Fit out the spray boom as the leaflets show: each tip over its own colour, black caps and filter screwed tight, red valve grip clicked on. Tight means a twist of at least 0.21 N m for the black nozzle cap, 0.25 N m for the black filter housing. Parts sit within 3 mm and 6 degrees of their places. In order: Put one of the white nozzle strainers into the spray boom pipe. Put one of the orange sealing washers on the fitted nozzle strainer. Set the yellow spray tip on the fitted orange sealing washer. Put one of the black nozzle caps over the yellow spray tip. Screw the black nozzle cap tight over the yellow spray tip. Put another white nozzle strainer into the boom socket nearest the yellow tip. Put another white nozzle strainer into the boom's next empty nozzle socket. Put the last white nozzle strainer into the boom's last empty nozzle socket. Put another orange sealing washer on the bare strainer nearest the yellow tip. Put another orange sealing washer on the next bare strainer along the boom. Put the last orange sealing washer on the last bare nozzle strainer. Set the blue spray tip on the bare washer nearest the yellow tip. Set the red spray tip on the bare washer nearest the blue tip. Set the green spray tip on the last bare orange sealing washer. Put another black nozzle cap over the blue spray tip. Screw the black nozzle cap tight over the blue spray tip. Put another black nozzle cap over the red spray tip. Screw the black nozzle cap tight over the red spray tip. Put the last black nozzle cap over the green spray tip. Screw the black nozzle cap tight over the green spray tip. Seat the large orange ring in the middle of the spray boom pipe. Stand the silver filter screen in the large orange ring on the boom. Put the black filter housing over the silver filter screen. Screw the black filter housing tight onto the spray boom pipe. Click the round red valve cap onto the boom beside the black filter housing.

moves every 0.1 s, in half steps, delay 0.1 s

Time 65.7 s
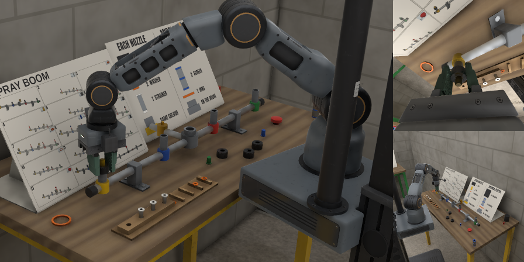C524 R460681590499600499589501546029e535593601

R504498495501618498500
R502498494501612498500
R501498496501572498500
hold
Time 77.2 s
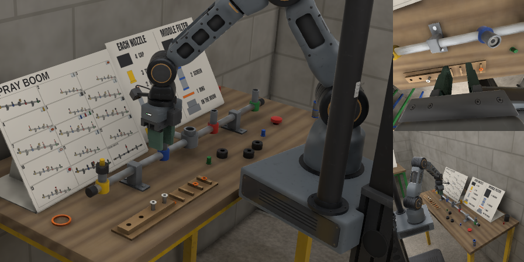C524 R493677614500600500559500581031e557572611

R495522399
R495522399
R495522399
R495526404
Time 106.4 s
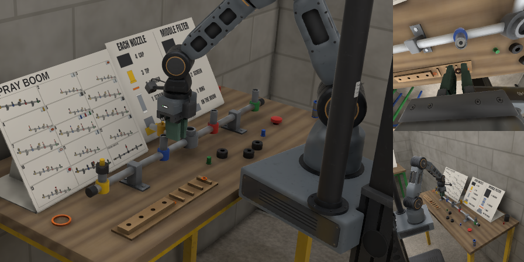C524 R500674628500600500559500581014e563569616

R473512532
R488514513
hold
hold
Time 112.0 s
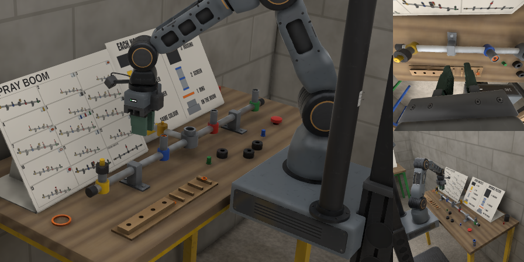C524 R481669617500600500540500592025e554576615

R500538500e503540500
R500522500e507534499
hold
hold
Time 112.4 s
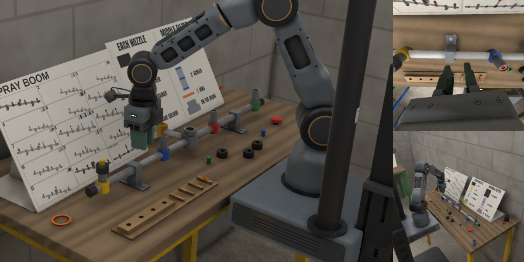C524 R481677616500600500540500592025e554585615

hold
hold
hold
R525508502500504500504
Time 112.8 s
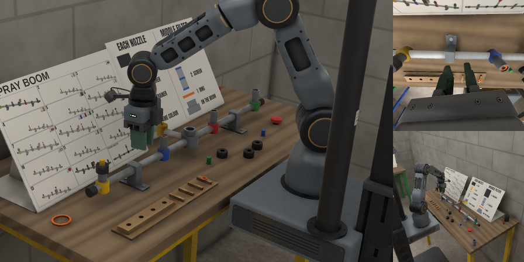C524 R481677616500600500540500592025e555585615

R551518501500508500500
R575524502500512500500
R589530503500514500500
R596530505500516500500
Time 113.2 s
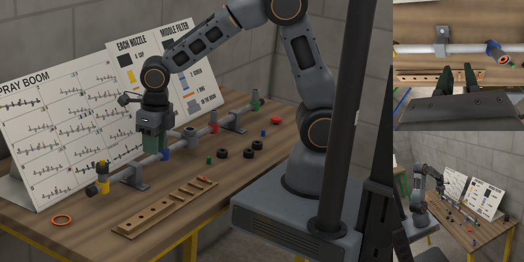C524 R491680617500600500544500590029e561582615

R599532502500516500500
R596532502499516498500
R589534503499516498500
R562540502
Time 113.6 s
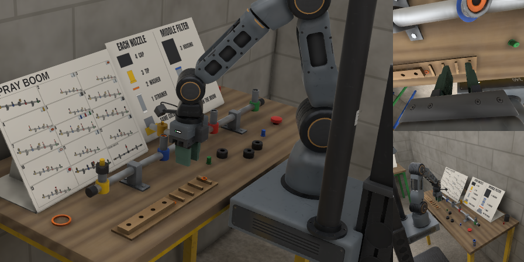C524 R512688617500600500555500584029e573579614

R533542501502504499500
R511528501
hold
hold
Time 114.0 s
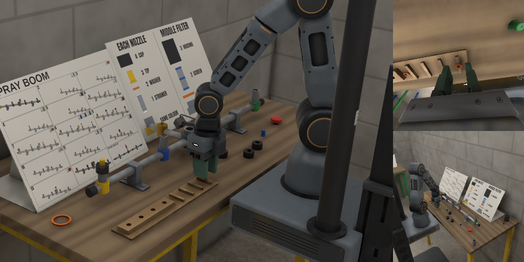C524 R521695618500600500559500581029e573579615

hold
hold
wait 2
R498514501
R498526501
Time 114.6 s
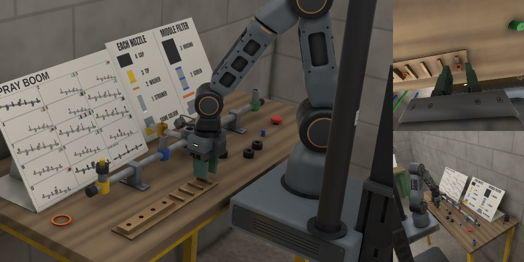C524 R521695618500600500559500581029e573579615

R498522501
R501506502498500501500
R501500502
hold
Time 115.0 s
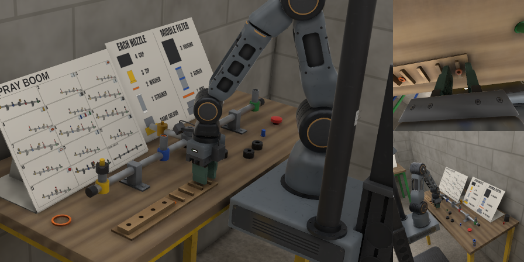C524 R521699618500600500559500581029e569580615

hold
hold
R500500500500500500482
hold
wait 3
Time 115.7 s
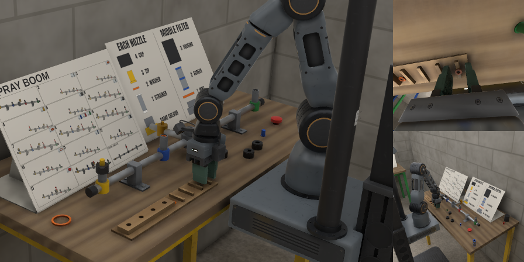C524 R521699618500600500559500581029e569580615

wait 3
R500500500500500500496
R500500500500500500505
hold
hold
R501472507
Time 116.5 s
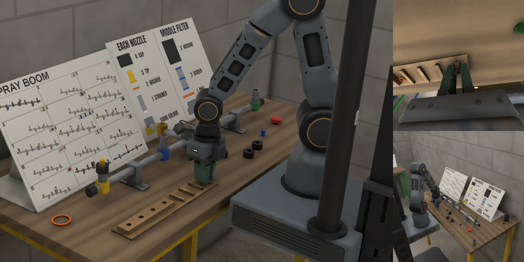C524 R521699618500600500559500581014e569580615

R501448520
R506446553
R509458587
R510464604
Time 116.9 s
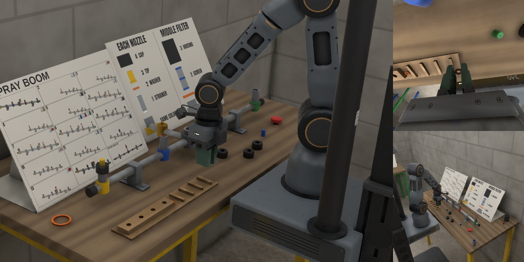C524 R522690626499600499559501581014e577578615

R513466607
R514466609502500499500
R513468607
R510468607
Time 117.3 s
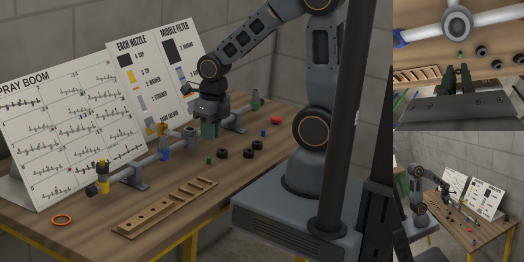C524 R524682649499600499559501581014e581578618

R510468607
R513468607
R513472605
R510490583
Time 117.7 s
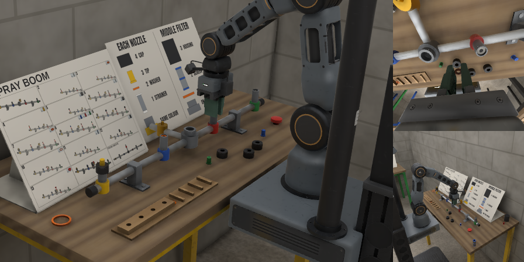C524 R527675672500600499559501581014e579578623

R506510556
R502514527
hold
hold
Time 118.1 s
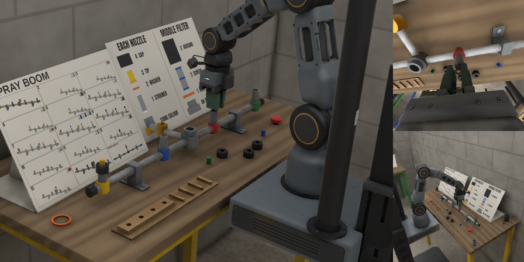C524 R528676682500600500559500581014e575580629

hold
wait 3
R498506504
R498512507
R498514507
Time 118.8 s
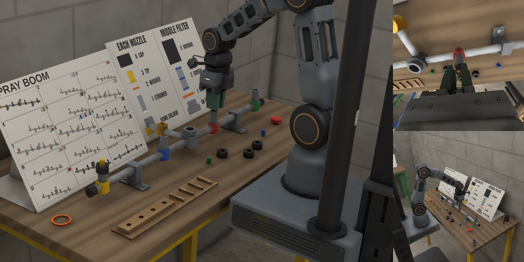C524 R528676682500600500559500581014e575580630

R500512503
R500508500
hold
hold
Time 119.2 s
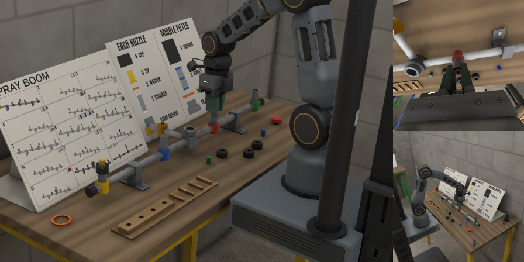C524 R528678683500600500559500581014e574580631

R500502500499500498511
hold
hold
hold
hold
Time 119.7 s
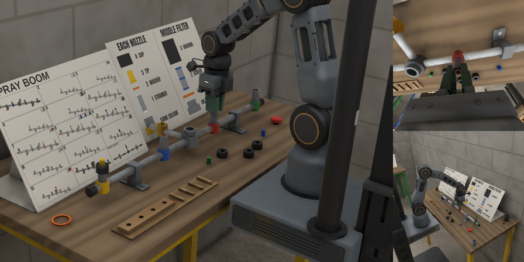C524 R528678683500600500559500581016e573581631

hold
hold
R500500500
hold
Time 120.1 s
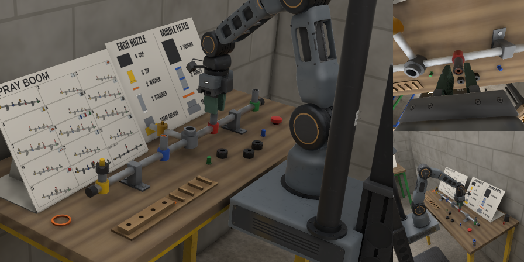C524 R528679683500600499559500581025e573581631

hold
hold
R497478490
R493460477500496500500
R489474454502480496500
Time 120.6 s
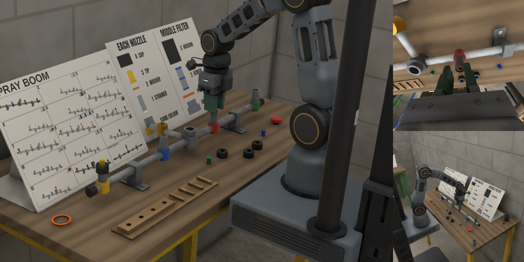C524 R527675682500600500559500581025e574580630

R484502435501462489500
R478516416503452485500
R476520405503450485500
R475522400501450486500
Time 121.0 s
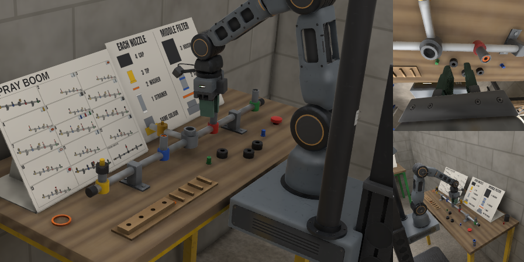C524 R523676666509600503533494594025e576579624

R474522401501450486500
R474522399501450486500
R474522399501450486500
R475522400500450484500
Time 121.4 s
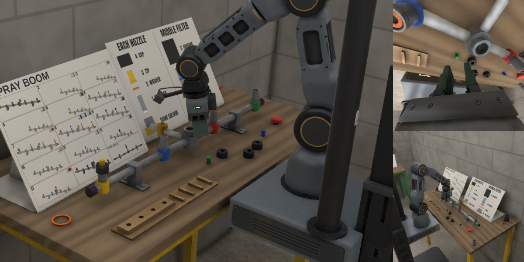C524 R518680645517598510496491600025e573579620

R474522399500450484500
R472522400501450486500
R472524400501450486500
R472524400501450486500
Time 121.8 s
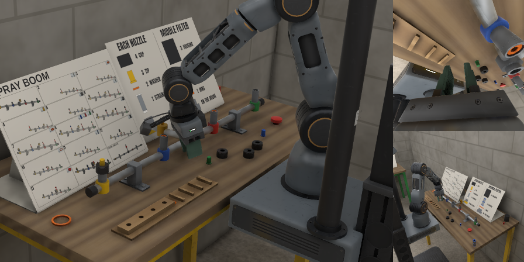C524 R512685623523595519458492590025e565581615

R471522401500450484500
R471522401500450484500
R472524406501454486500
R480526430499466490500
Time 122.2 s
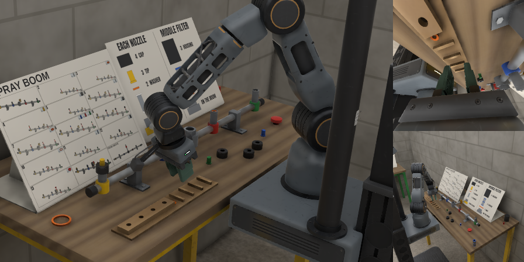C524 R506690601525592530427497568025e555585605

R490526464499482496500
R495518485499492498500
hold
hold
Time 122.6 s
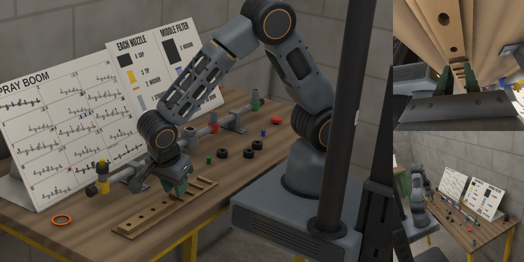C524 R504694594524591533419500558025e549590599

hold
hold
hold
hold
R498474501
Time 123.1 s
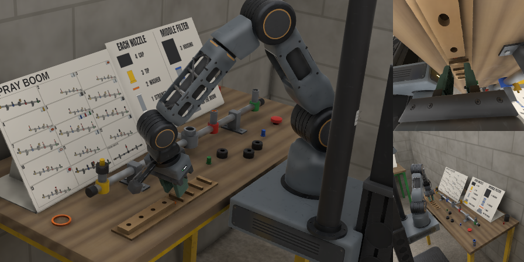C524 R504694594524591533419500559025e549590599

R498452501498504501500
R500462497493524511500
R499484496488546520500
R498496494485556526500
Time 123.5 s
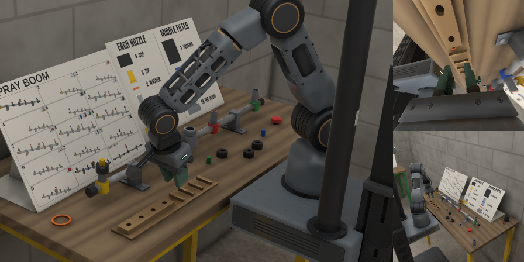C524 R504687593522594527427498568025e553587601

R496496495482558528500
R496496495482558528500
R496494495484556527500
R497496497487546522500
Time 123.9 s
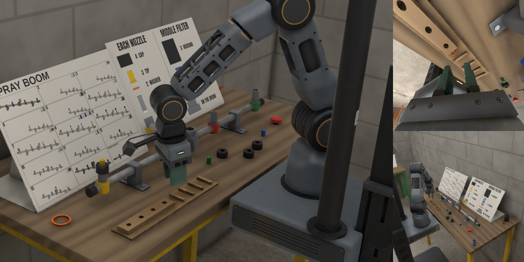C524 R503686592510599507463497593025e560583606

R497498497490534516500
R499498498495518510500
R500498500
hold
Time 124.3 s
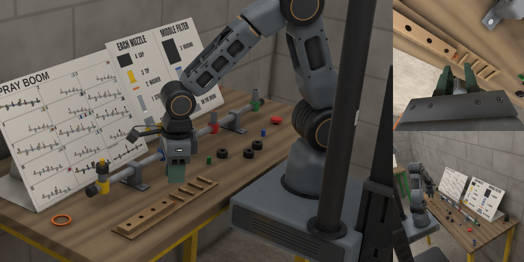C524 R503686592500600500484500599025e565581608

hold
B499500500
B492500500
B481500500
B476500499
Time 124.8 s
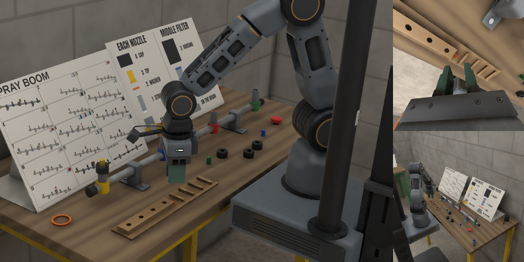C524 R503686591500600500484500599025e566581607

B483500497
hold
hold
hold
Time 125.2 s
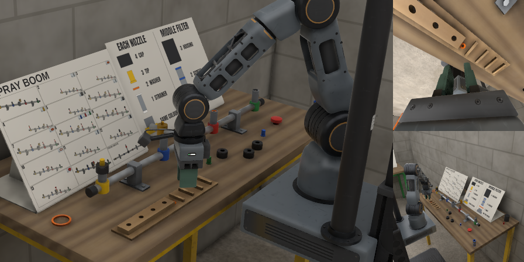C524 R509686587500600500484500599025e572581603

hold
hold
R500500500499502498504 B500500500
R501502502495516497500
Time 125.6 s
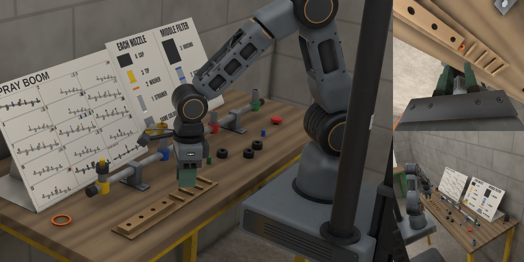C524 R509686588500600500484500599025e571581603

R500504503489532494500
R501504504482546489500
R501504504478556487500
R501504504477562485500
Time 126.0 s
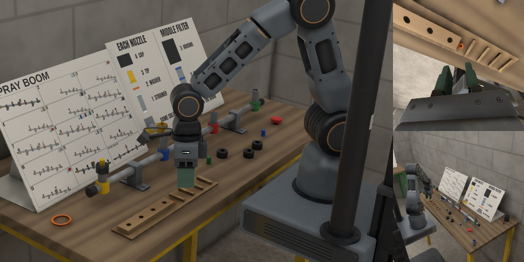C524 R509686588504600492506508599029e570581604

R501506504477562485500
R498506504475562487500
R498504504475562487500
R497504505477562485500
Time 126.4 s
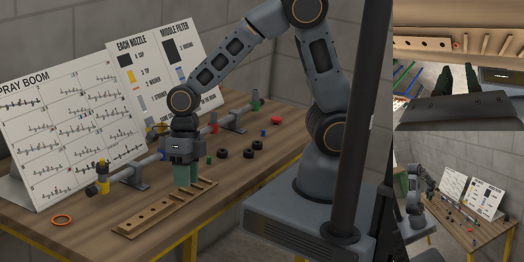C524 R509687589506596471551522583029e568582607

R497504505477560485500
R497504505477562485500
R497504505477562485500
R497504505477562485500
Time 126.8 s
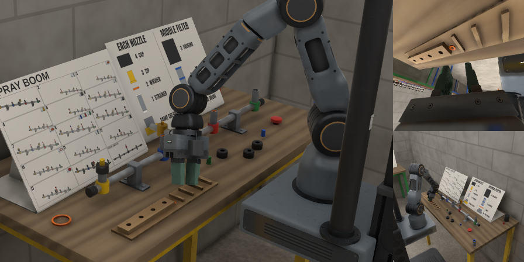C524 R508688590498589453585526547029e567582610

R495504507477560485500
R495502507475560487500
R494502505478562487500
R494502505478562487500
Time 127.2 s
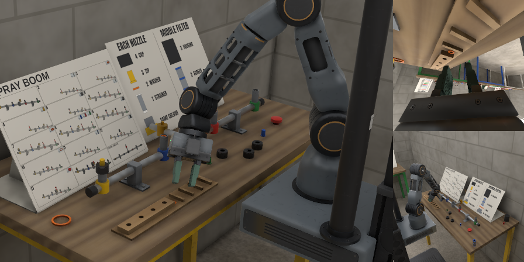C524 R507689591483580442598520499029e567583613

R494504505477560485500
R492506507478558487500
R490508503480552489500
R486520493489532494500
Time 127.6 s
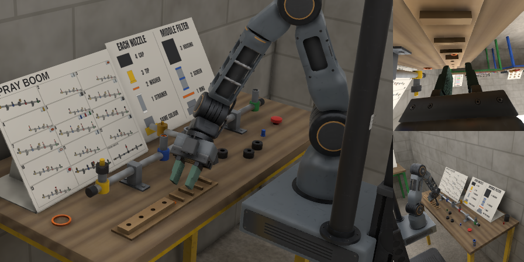C524 R506690593464573441588505453029e568582614

R484532485
R488522486500500500500
hold
hold
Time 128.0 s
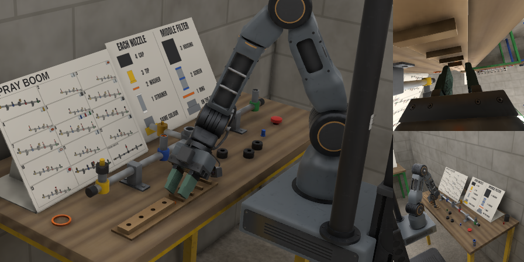C524 R503695590458571443581500441029e562585614

hold
hold
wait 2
R508482512500500500496
R514466522500496500500
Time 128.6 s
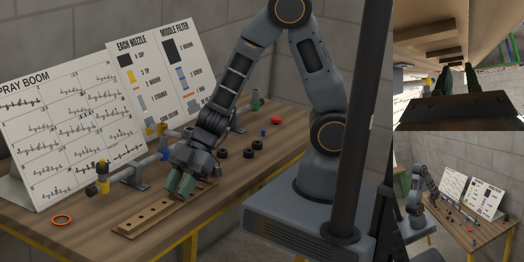C524 R503695590458571443581500441029e562584614

R510466515501476502500
R503476503503452503500
R499482496505438503500
R498482494507432505500
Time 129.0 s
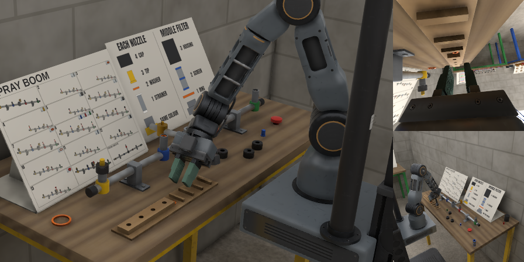C524 R505688593468571437590502456025e567583615

R498480494507432505500
R496480495507432505500
R496480495505432503500
R497482497505432503500
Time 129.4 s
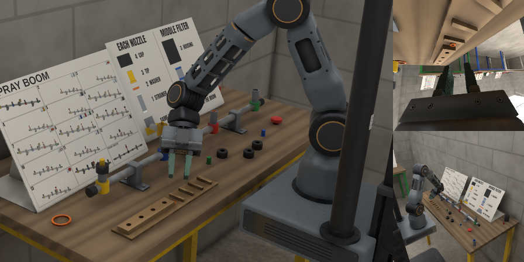C524 R504684592499574433600507506025e561585615

R496484498507430505500
R497486500505430506500
R497488500505432503500
R498492501505432503500
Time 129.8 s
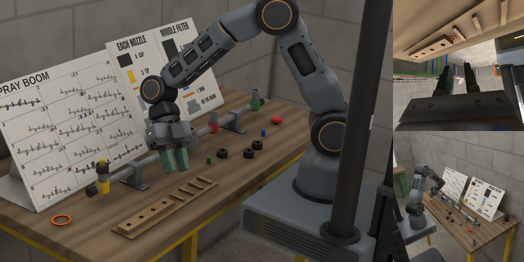C524 R504680592529578444583508555025e555589613

R501496502505432506500
R501500502504432507500
R500504503504432507500
R500508503502432506500
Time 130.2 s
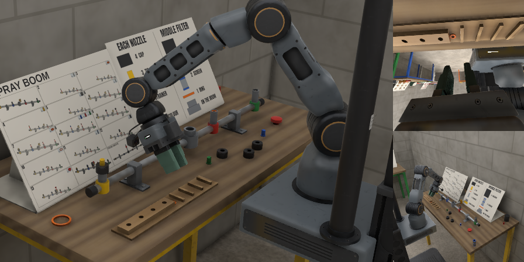C524 R504679592549581468544508589025e550592609

R501514502502432506500
R503518503502432509500
R503522503502432509500
R503524503501432507500
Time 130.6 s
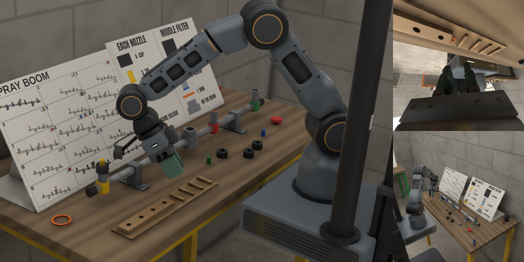C524 R504682592553585497494507600025e547594603

R503524503501432507500
R503522503502432509500
R500518503502432509500
R497516503504436507500
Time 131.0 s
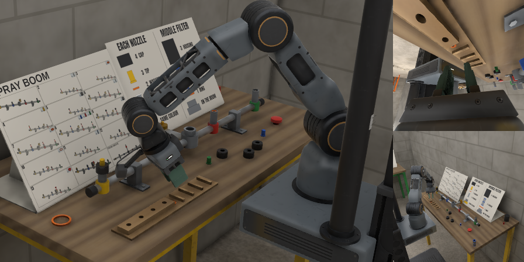C524 R505687593542587524445504583025e549593598

R498524501502454506500
R502532499500476503500
R502524499
R500508500
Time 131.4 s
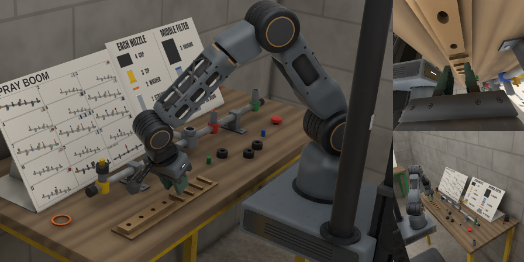C524 R504693593528588537420500560025e550593594

hold
R501500502500500500500
hold
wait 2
R500510500
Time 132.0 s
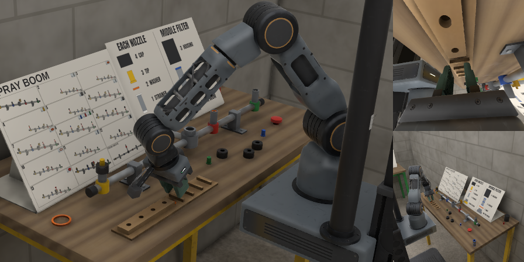C524 R504694593528588538419500559025e550593594

R502518499
R503522500
R503520500
R503514500
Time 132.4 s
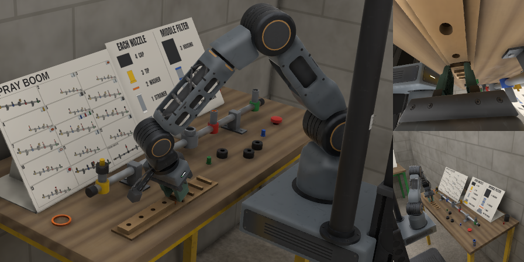C524 R505697593528588538419500559025e549594594

hold
R500500500
hold
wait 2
R500500500501500502486
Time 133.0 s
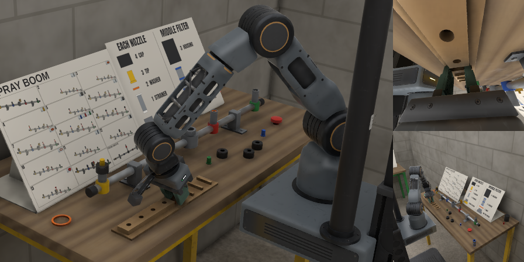C524 R505699593528588538419500559025e548595593

hold
R500500500500500500500
hold
hold
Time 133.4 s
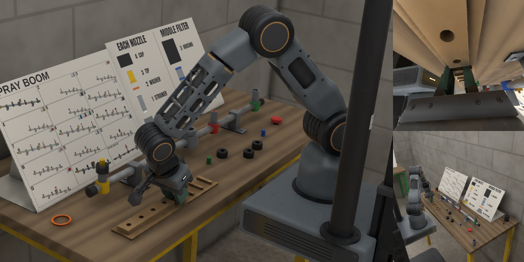C524 R505699593527588538419500559017e548595593

hold
hold
R500500500500500500496
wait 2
R500472500
R503446503
